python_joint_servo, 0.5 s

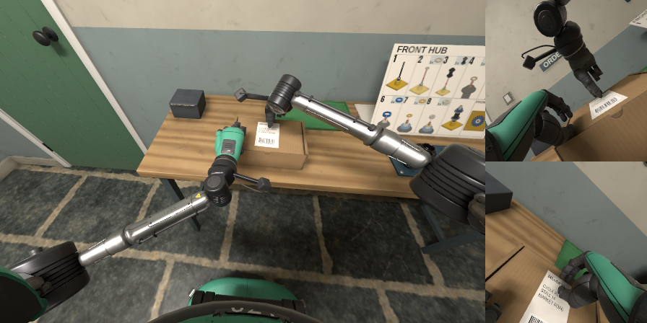R joints 72 23 -72 83 29 -72 64, 634 -46 96, 10 0 -99, 99 -6 10, 12, tips 15 34 124, 24 61 125, 6 61 125, -10 41 66, -21 39 60. L joints 25 31 -55 112 -49 -55 80, 545 50 98, 76 -5 -65, -64 4 -76, 11, tips 15 -35 124, 24 -60 125, 7 -61 126, -10 -41 66, -21 -40 59. Torso joints 242. Base. Head 5 45. Camera 134 7 507, 61 6 -79, 8 -100 -1
right.servo_j([1.256, 0.406, -1.264, 1.456, 0.498, -1.260, 1.114])
right.gripper.move(0.012)
right.move_thumb(0.015, 0.034, 0.124)
right.move_index(0.024, 0.061, 0.125)
right.move_middle(0.006, 0.061, 0.125)
right.move_ring(-0.010, 0.041, 0.066)
right.move_little(-0.021, 0.039, 0.060)
left.servo_j([0.437, 0.540, -0.956, 1.961, -0.863, -0.958, 1.404])
left.gripper.move(0.011)
left.move_thumb(0.015, -0.035, 0.124)
left.move_index(0.024, -0.060, 0.125)
left.move_middle(0.007, -0.061, 0.126)
left.move_ring(-0.010, -0.041, 0.066)
left.move_little(-0.021, -0.040, 0.059)
torso.move(0.242)
base.move(0.000, 0.000, 0.000)
head.move(0.079, 0.781)

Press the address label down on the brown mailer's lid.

right.servo_j([1.183, 0.484, -1.274, 1.712, 0.433, -1.387, 1.225])
right.gripper.move(0.015)
right.move_thumb(0.015, 0.031, 0.125)
right.move_index(0.023, 0.061, 0.125)
left.servo_j([0.435, 0.538, -0.957, 1.952, -0.870, -0.953, 1.412])
left.gripper.move(0.015)
left.move_thumb(0.015, -0.031, 0.124)
left.move_index(0.024, -0.061, 0.125)
head.move(0.079, 0.780)
